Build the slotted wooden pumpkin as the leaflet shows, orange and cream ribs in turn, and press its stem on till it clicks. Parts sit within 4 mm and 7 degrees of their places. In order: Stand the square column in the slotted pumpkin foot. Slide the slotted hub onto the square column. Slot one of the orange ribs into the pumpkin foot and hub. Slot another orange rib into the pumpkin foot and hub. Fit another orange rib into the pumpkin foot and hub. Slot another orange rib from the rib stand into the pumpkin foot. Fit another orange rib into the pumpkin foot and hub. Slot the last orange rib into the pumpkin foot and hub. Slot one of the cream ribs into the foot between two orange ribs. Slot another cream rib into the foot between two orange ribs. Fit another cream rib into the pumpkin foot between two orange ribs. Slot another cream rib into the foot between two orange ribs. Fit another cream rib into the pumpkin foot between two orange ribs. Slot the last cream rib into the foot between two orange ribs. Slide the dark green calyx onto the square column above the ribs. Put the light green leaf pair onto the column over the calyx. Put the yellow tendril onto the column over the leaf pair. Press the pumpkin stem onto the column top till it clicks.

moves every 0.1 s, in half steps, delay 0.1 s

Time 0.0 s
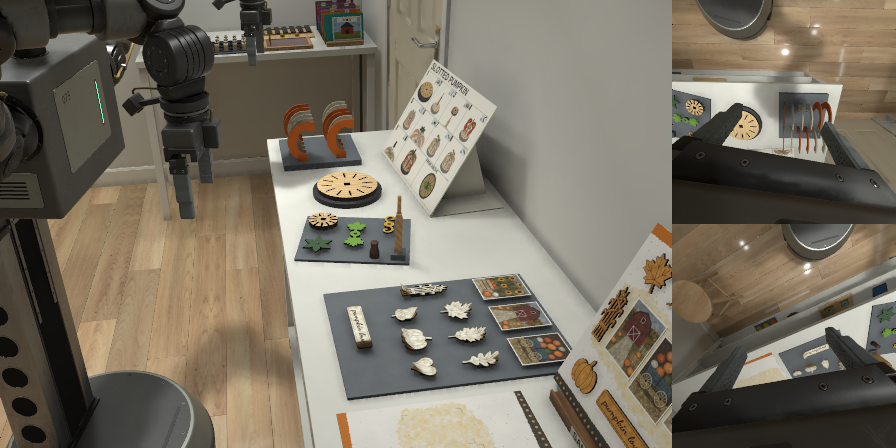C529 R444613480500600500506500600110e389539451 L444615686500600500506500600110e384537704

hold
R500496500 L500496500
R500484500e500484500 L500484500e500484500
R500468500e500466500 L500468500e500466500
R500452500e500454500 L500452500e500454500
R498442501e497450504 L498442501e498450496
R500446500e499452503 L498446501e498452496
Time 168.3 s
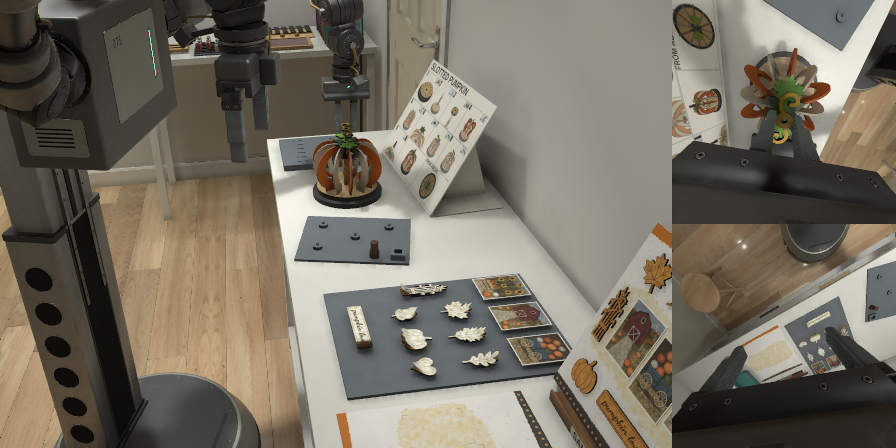C529 R468587468500600500514500599110e411512444 L501651647500600500401500487023e469558692

L500506500
L500510500
L500512500
L500512500
L500512500
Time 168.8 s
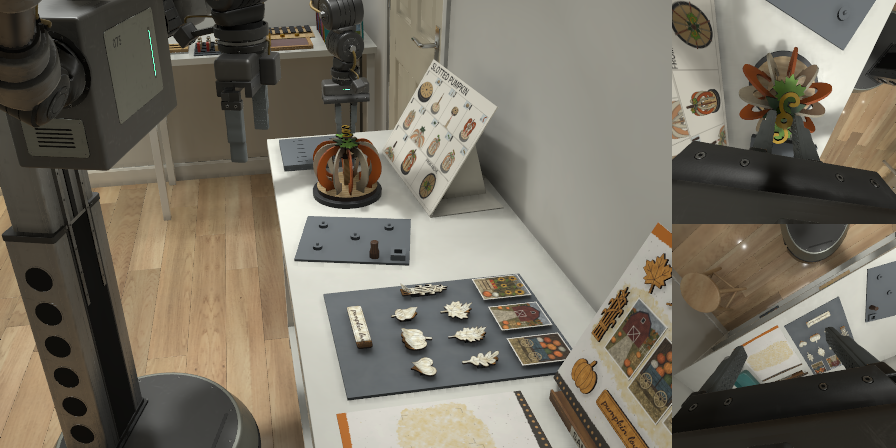C529 R468587468500600500514500599110e411512444 L501653647500600500401500487023e469559692

L500512500
L500512500
L500510500
L500510500
L500508500
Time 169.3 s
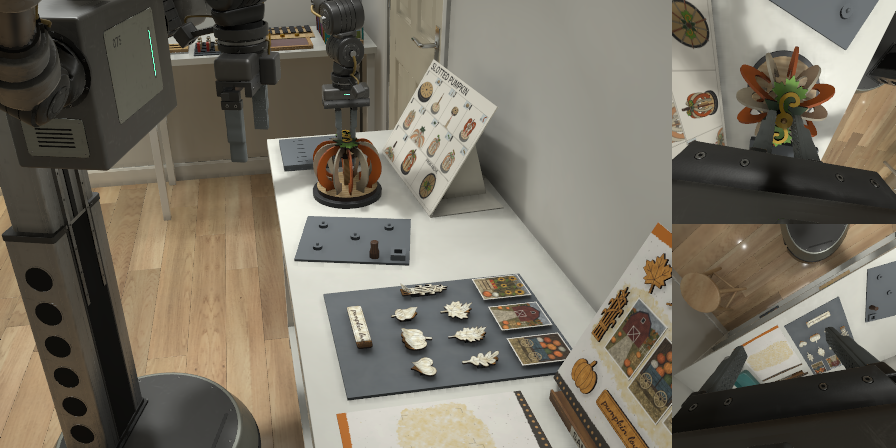C529 R468587469500600500514500599110e411512444 L501656647500600500401500487023e470561692

hold
L500502500
hold
hold
L500498500500500500519
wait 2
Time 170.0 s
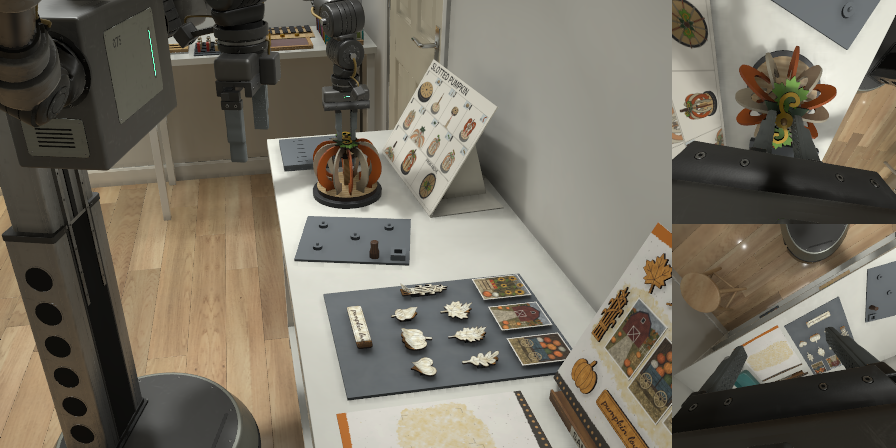C529 R468587469500600500514500599110e411512444 L501657647500600500401500487023e470561692

hold
hold
hold
L499480498e498480496
L501462488e499472494
L508458452e518472467
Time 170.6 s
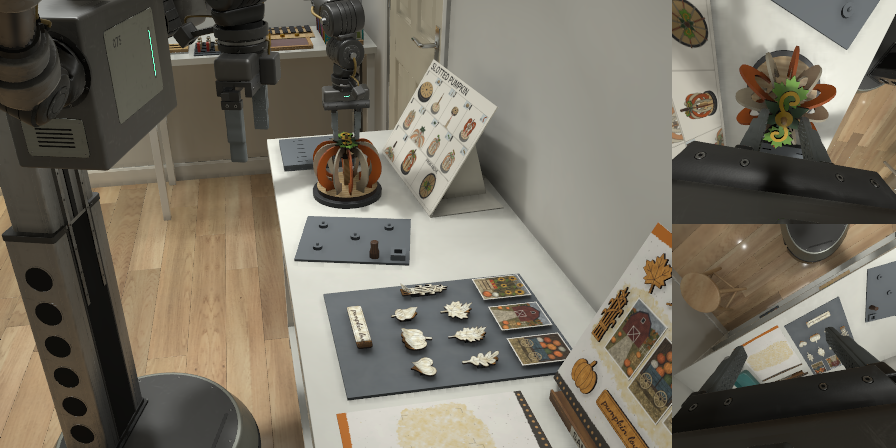C529 R468587469500600500514500599110e411512444 L501656647499600500401499487042e470560692

L513472414e538478436
L518486388
L521500380500498500500
L522516377
L521530380
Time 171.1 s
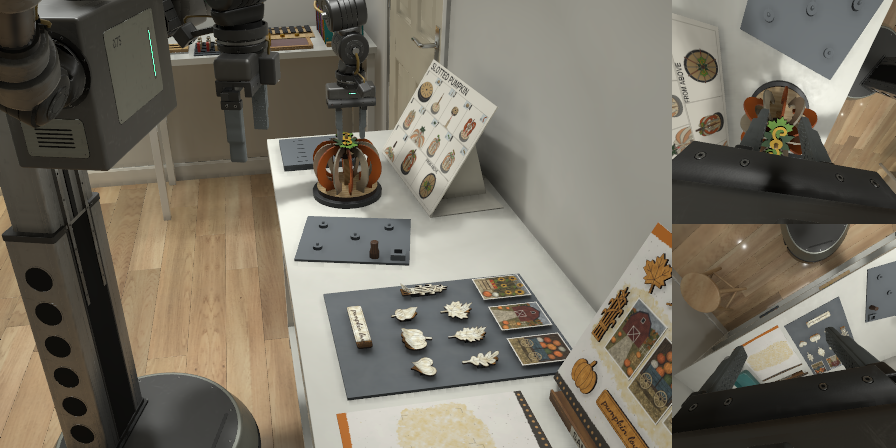C529 R468587468500600500514500599110e411512444 L505649626500600500401500486042e479555675

L518542383
L518548383500500500497
L520554387
L520556387499498498496
L519558390
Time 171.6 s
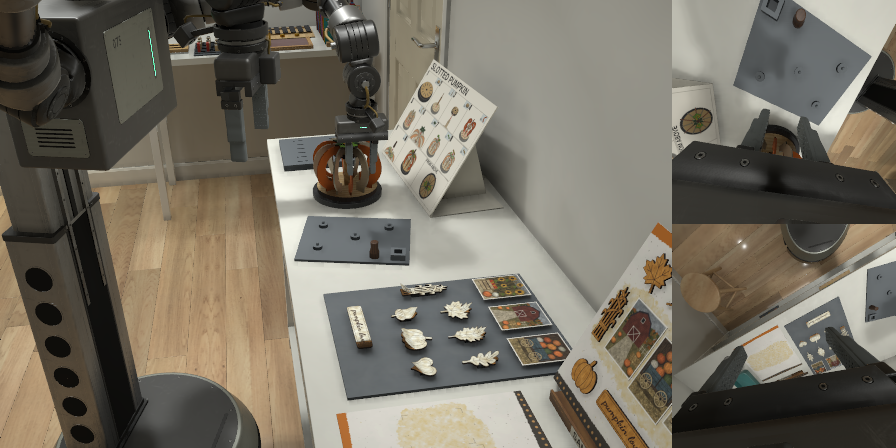C529 R468587469500600500514500599110e411512444 L510660596499600501401499486039e489564647

L519558390
L518556397
L517554404
L513548434
L507542468
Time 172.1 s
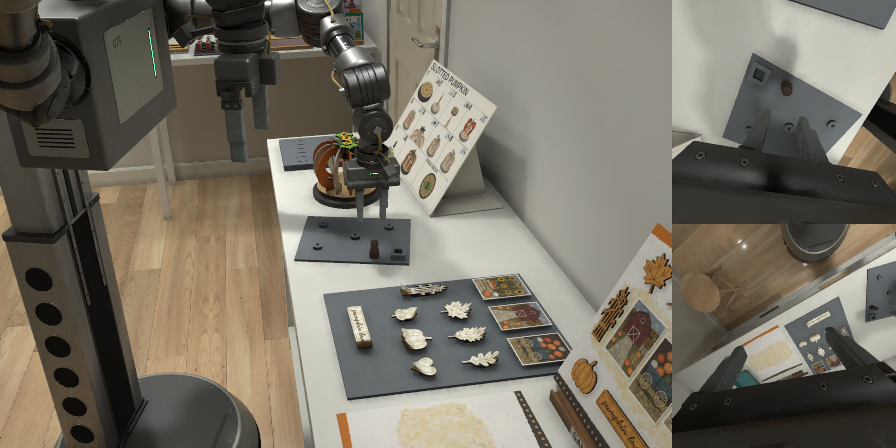C529 R468587468500600500514500599110e411512444 L514674569499600500401499485038e489577617

L503526492
hold
L502500504
hold
hold
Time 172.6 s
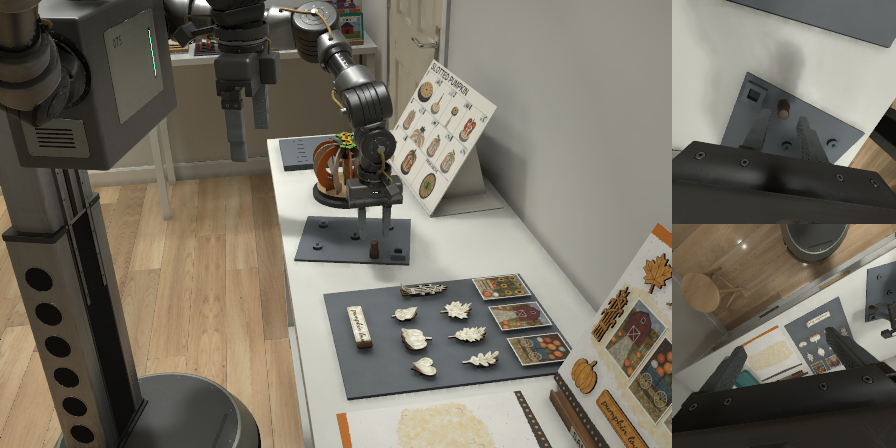C529 R468586469500600500514500599110e411512444 L515680565500600500401500485038e487582611

L500514500500498500500
L501528502
L501536502
L500530500
L499518498
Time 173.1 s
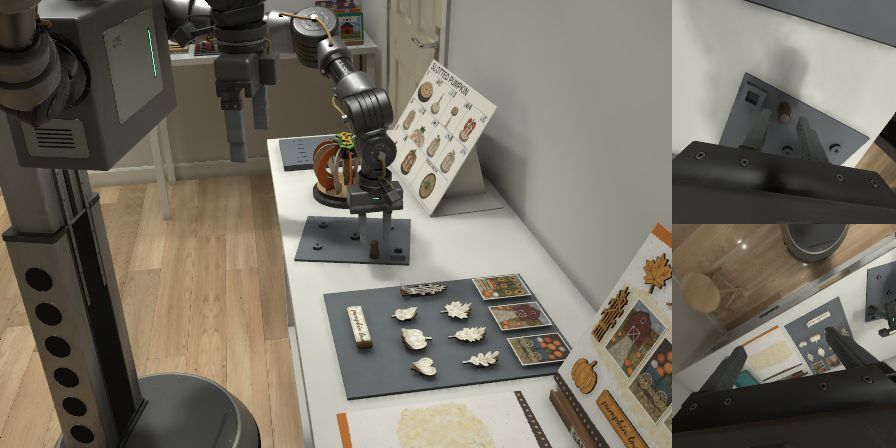C529 R468587469500600500514500599110e411512444 L516684565500600500401500484038e487585610

L500506500
L500500500
L498500501500500500462
hold
hold
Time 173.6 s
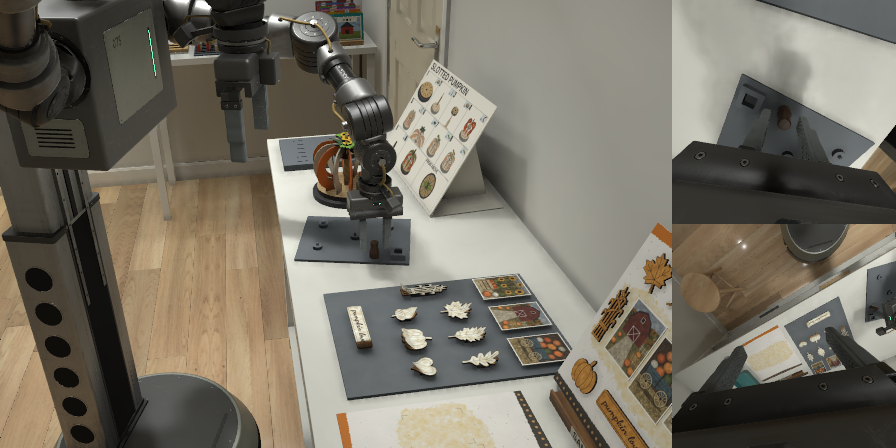C529 R468587469500600500514500599110e411512444 L515687565500600500401500484036e486587610

hold
hold
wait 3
L500482500
L501460502
L501426506
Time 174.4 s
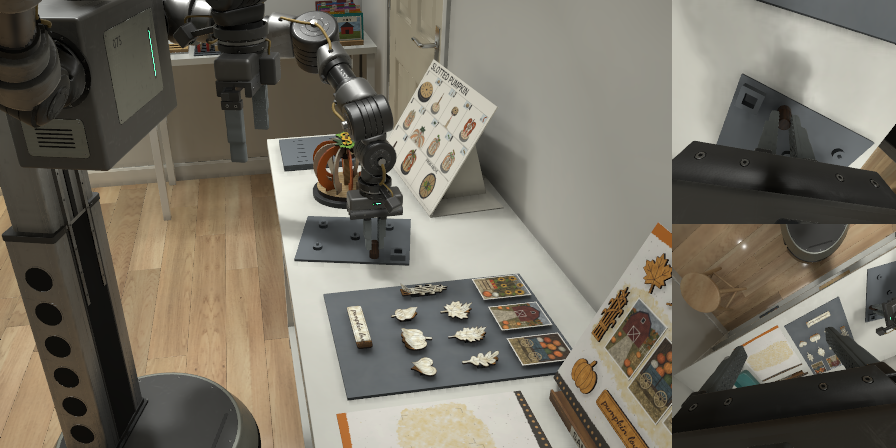C529 R468587468500600500514500599110e411512444 L515686565500600500401500484015e486586610

L497406517
L490406553e516418572
L483422592e514430606
L479436620e509438631
L479446629e499450633
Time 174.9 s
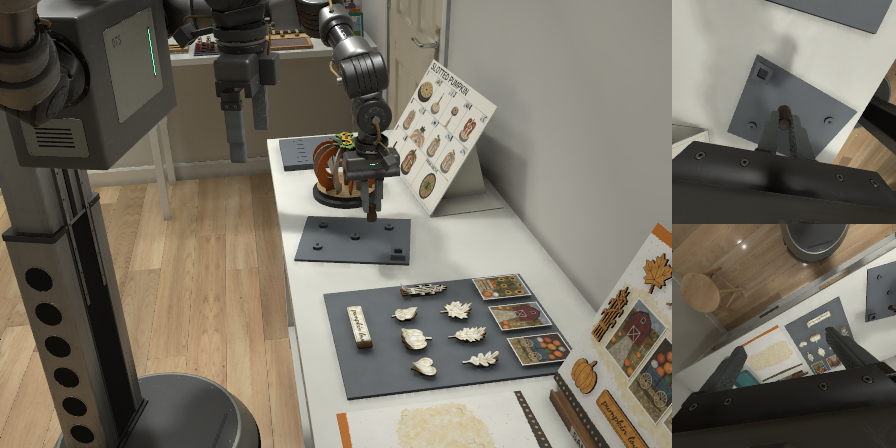C529 R468587468500600500514500599110e411512444 L514666574501600500401501484015e490570624

L480448631e489452631
L478448627e479458629
L476448628
L476450628
L478454632
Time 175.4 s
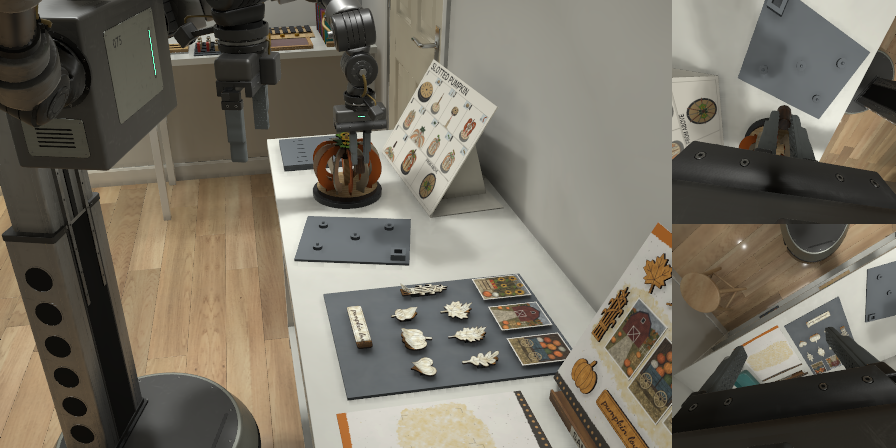C529 R468587468500600500514500599110e411512444 L508652606501600500401501484015e486558658

L477460635
L477474630
L479486625
L483500594e454502570
L490508562e469502543
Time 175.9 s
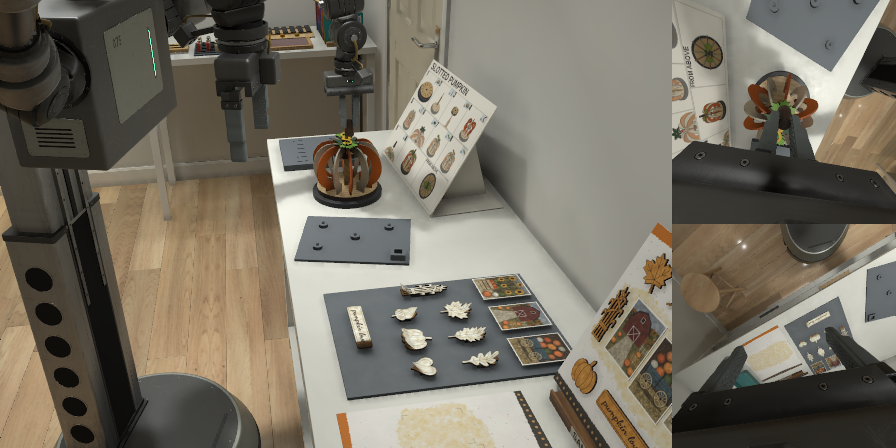C529 R468587469500600500514500599110e411512444 L503644639500600500401500484015e472554687

L497506526
L500502509
L500500500
hold
hold
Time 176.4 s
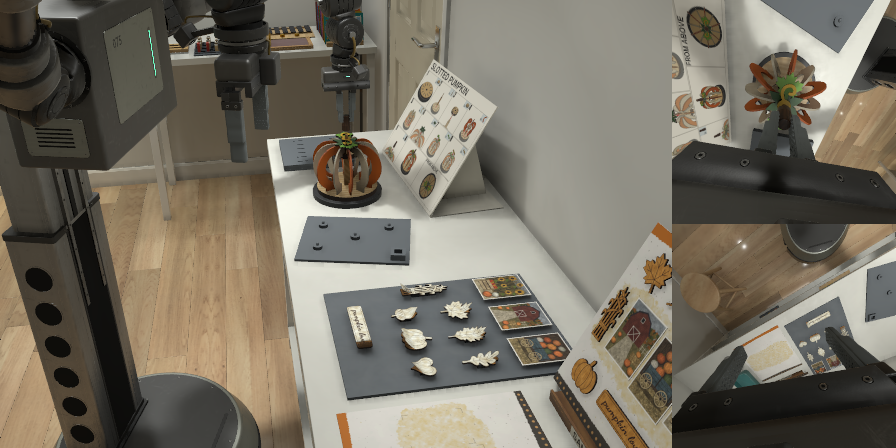C529 R468587468500600500514500599110e411512444 L501645647500600500401500484015e468554693

L500502500
L500508500
L500510500
L500512500
L500510500
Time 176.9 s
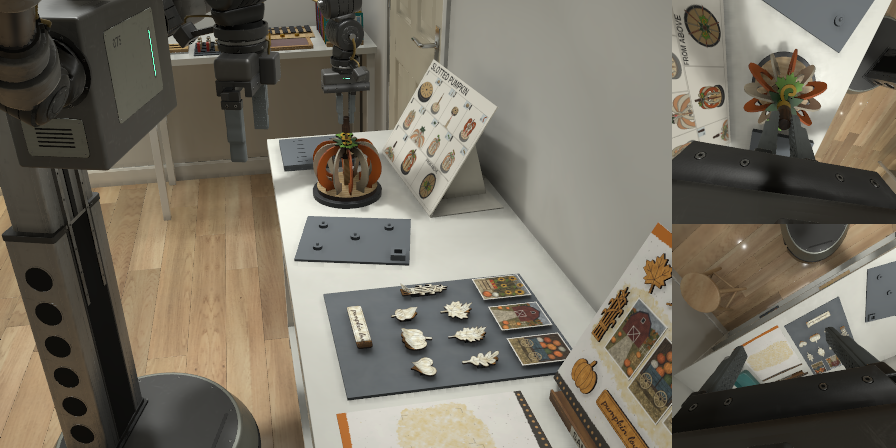C529 R468587469500600500514500599110e411512444 L501646647500600500401500484015e468555693

L500510500
L500510500
L500512500
L498512501
L498510501
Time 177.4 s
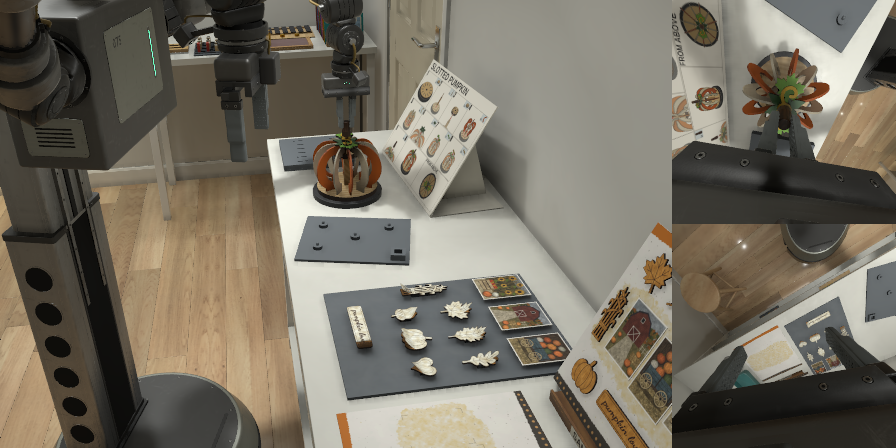C529 R468587469500600500514500599110e411512444 L501649647500600500401500484015e469557692

L500510500
L500510500
L500512500
L500516500
L501520502
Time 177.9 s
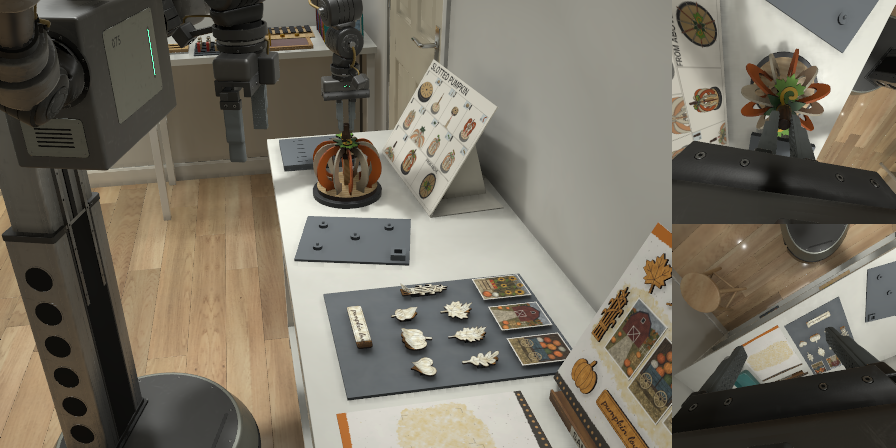C529 R468587468500600500514500599110e411512444 L501650647500600500401500484015e469558692

L499524503
L499526503
L502502504
L502502504
hold
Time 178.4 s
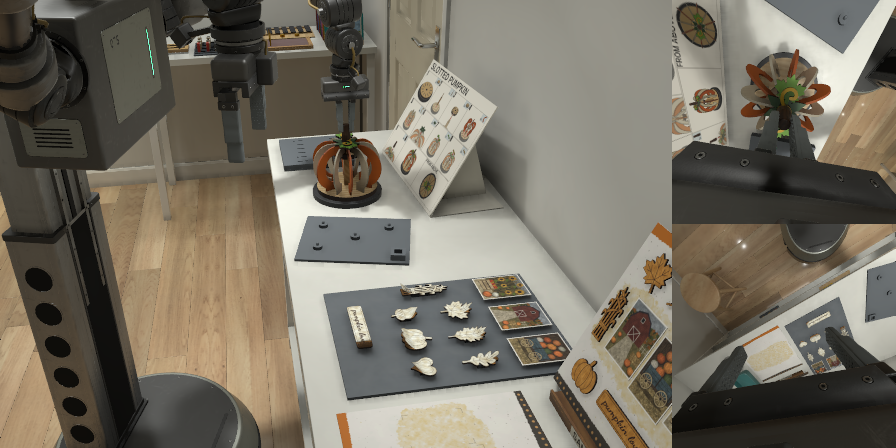C529 R468587468500600500514500599110e411512444 L501650647501600500401501484015e469558692

hold
hold
hold
L499502503500500500520
hold
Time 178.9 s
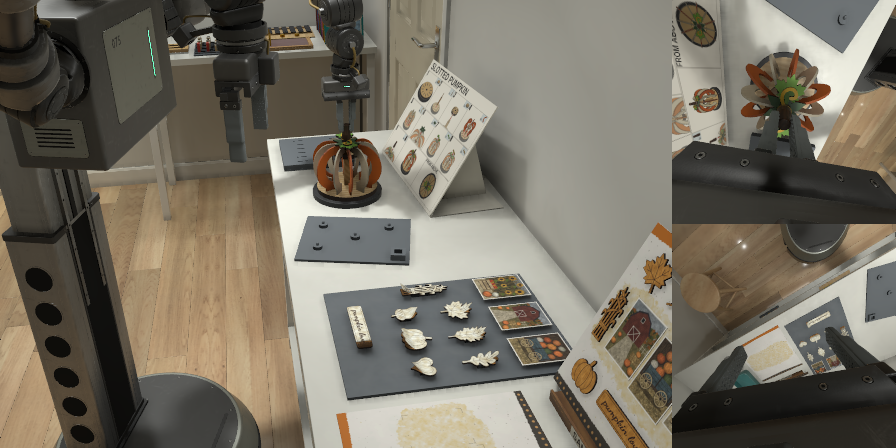C529 R468587468500600500514500599110e411512444 L501650647500600500401500484015e469558692

hold
hold
hold
L499500498
hold
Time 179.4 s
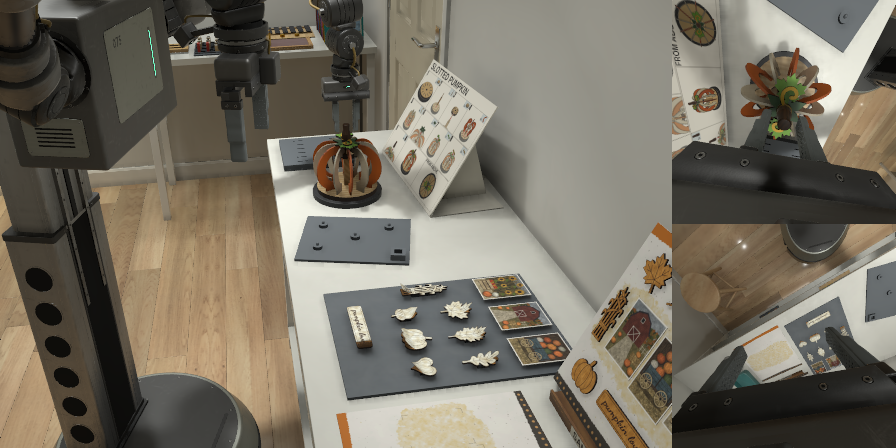C529 R468587469500600500514500599110e411512444 L501651647500600500401500484035e469558693

hold
hold
L500482500
L500462500
L500434500
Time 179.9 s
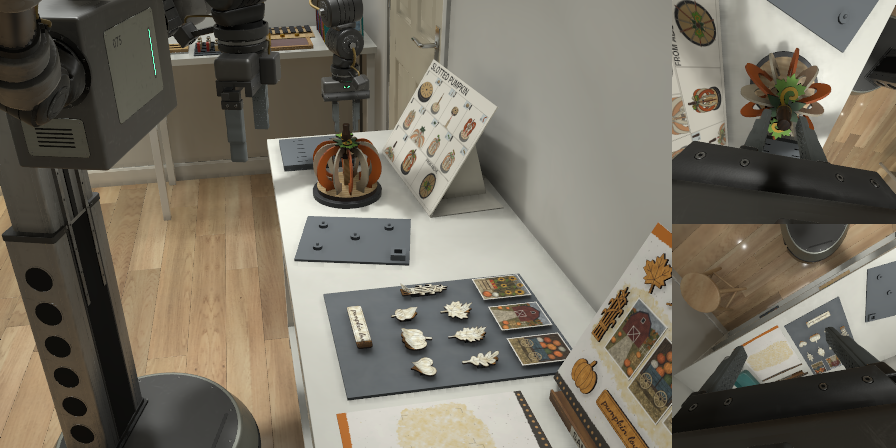C529 R468587469500600500514500599110e411512444 L501650647500600500401500484035e469558693

L499416498e484436494
L500404500e479424492
L500408500e478426491
L497428499e480442490
L500450500e487458491
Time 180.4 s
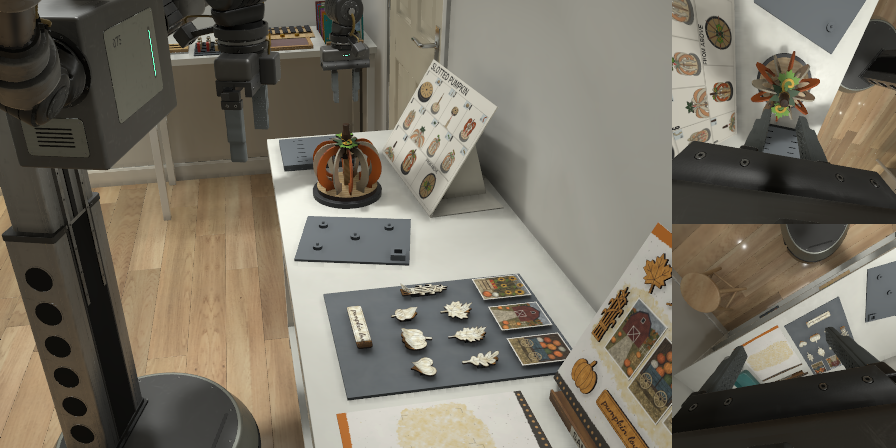C529 R468587468500600500514500599110e411512444 L501630647500600500401500484035e464543692

L501476502
hold
hold
hold
hold
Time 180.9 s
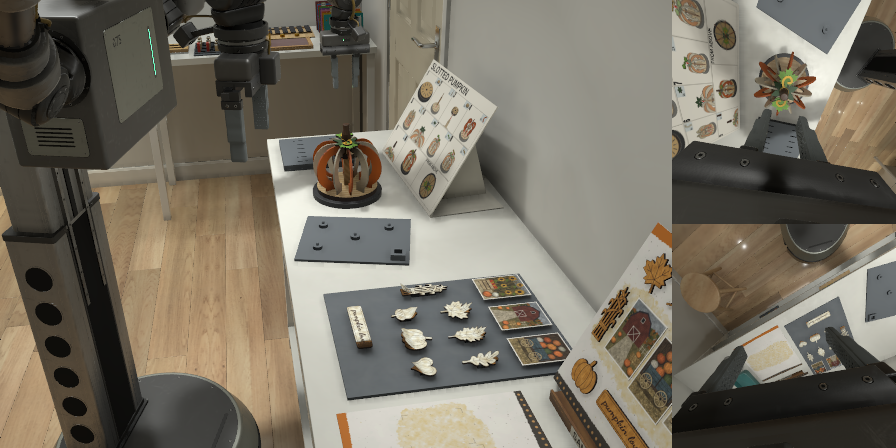C529 R468587469500600500514500599110e411512444 L501623647500600500401500484035e462538691

hold
hold
hold
hold
hold
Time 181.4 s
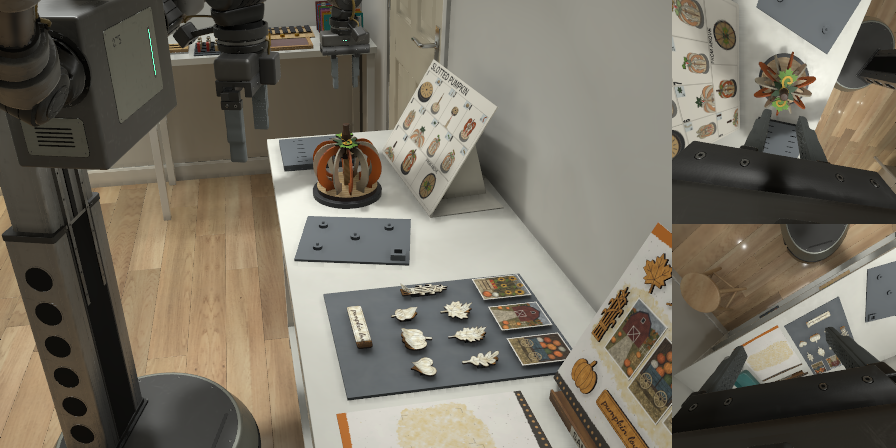C529 R468587469500600500514500599110e411512444 L501623647500600500401500484035e462538691

hold
hold
hold
hold
hold
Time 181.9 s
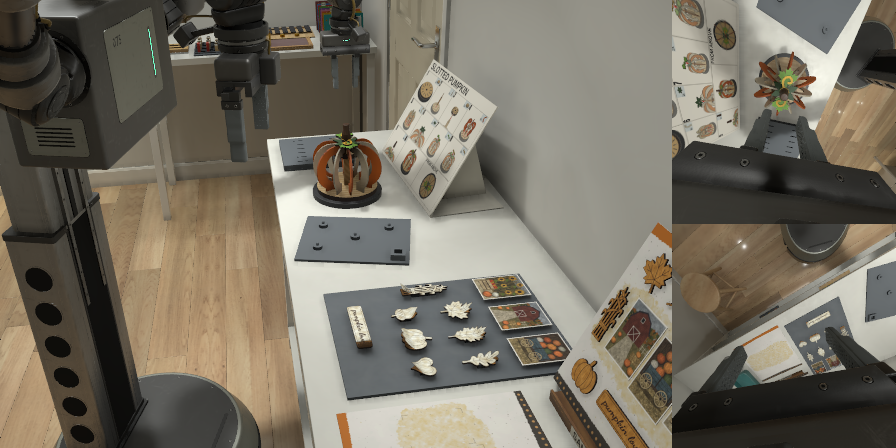C529 R468587469500600500514500599110e411512444 L501623647500600500401500484035e462538691

done
